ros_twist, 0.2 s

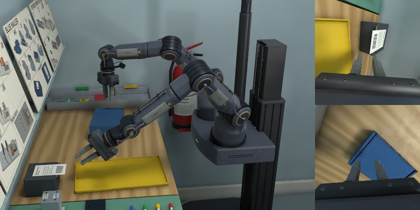R 575 -179 927, 0 0 -100, -62 78 0, 34. L 691 349 883, 83 -5 -56, 56 0 83, 24. Base. Camera 585 1734 1641, -12 -92 -37, -99 13 0

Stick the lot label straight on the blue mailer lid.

right_twist: {linear: {x: 0.000, y: 0.000, z: 0.000}, angular: {x: 0.00, y: 0.00, z: 0.00}}
right_gripper: {position: 0.034}
left_twist: {linear: {x: 0.020, y: 0.075, z: -0.001}, angular: {x: 0.12, y: -0.23, z: 0.08}}
left_gripper: {position: 0.024}
cmd_vel: {linear: {x: 0.000, y: 0.000}, angular: {z: 0.00}}
